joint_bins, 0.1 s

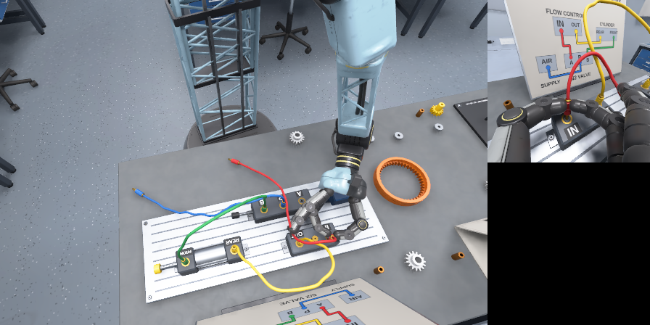R joints 1 79 19 100 46 -82 73, 803 -7 84, 73 -59 -35, -62 -79 4, 3, tips 0 -15 159, 30 96 176, 0 11 162, -30 97 175. Torso joints 776. Base. Camera 906 -272 781, -48 18 -86, 37 93 -2

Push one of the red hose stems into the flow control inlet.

129 127 128 130 127 129 129 0 128 128 128 128 128 128 128 128 128 128 128 128 128 128 128 128
